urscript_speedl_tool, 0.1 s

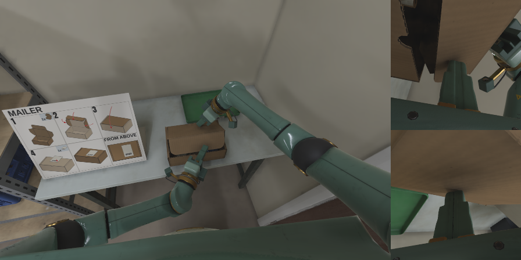R 20 562 442, -50 86 8, -50 -21 -84, 0. L 35 562 319, 43 1 90, 0 -100 1, 0. Base. Camera 694, 0 81 59, 100 0 0

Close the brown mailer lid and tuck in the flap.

speedl(in_tool([0.008, 0.004, 0.008, -0.02, 0.00, 0.02]), a=5) # right
rq_move(244) # right
speedl(in_tool([0.034, -0.038, 0.045, -0.34, 0.00, 0.23]), a=5) # left
rq_move(254) # left
set_base([0.000, 0.000, 0.00])
